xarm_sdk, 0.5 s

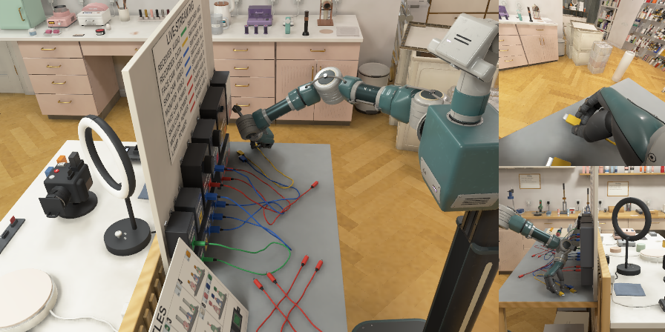R 533 -580 22, 23 -39 -89, -85 -52 1, 9, tips 15 28 126, 21 55 125, 4 48 120, -10 40 66, -21 39 60. Base. Camera 576 896 972, 0 -81 -58, -100 3 -3
arm.set_servo_cartesian([532.9, -579.5, 22.3, 179.5, -26.8, -58.4])
arm.set_gripper_position(81)
arm.move_thumb(15.1, 27.7, 126.4)
arm.move_index(20.6, 55.3, 125.1)
arm.move_middle(4.4, 48.2, 119.7)
arm.move_ring(-9.8, 40.3, 65.8)
arm.move_little(-21.4, 39.3, 59.8)
base.move(0.0, 0.0, 0.0)

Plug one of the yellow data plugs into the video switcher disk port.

arm.set_servo_cartesian([533.2, -579.6, 14.1, 184.0, -26.7, -60.4])
arm.set_gripper_position(0)
arm.move_thumb(26.2, 44.1, 119.5)
arm.move_index(19.9, 48.5, 122.2)
arm.move_middle(4.9, 45.0, 118.5)
arm.move_ring(-9.5, 40.1, 65.1)
arm.move_little(-21.5, 39.0, 59.4)
base.move(-0.1, 0.0, 0.0)
